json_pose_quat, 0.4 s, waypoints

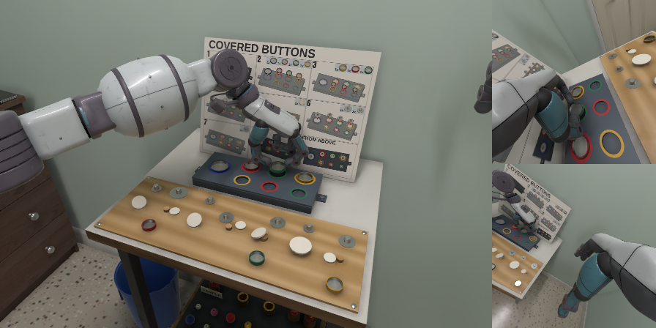R 663 -413 325, 0 0 -100, 100 0 0, 119, tips 21 -14 152, 30 130 154, 6 130 155. L 936 -106 39, 0 -6 -100, -21 98 -5, 16, tips 25 -32 134, 26 -82 136, 9 -55 79. Camera 283 -259 486, 78 28 -55, 33 -94 -1
{"right": {"position": [0.663, -0.413, 0.325], "rotation": [0.000, 0.707, 0.707, 0.000], "gripper": 0.119, "thumb": [0.021, -0.014, 0.152], "index": [0.030, 0.130, 0.154], "middle": [0.006, 0.130, 0.155]}, "left": {"position": [0.936, -0.106, 0.039], "rotation": [0.004, 0.103, -0.994, 0.027], "gripper": 0.016, "thumb": [0.025, -0.032, 0.134], "index": [0.026, -0.082, 0.136], "middle": [0.009, -0.055, 0.079]}}

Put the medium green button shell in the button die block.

{"left": {"position": [0.937, -0.106, 0.032], "rotation": [0.000, 0.102, -0.995, 0.025], "gripper": 0.000, "thumb": [0.025, -0.036, 0.132], "index": [0.027, -0.076, 0.134]}}
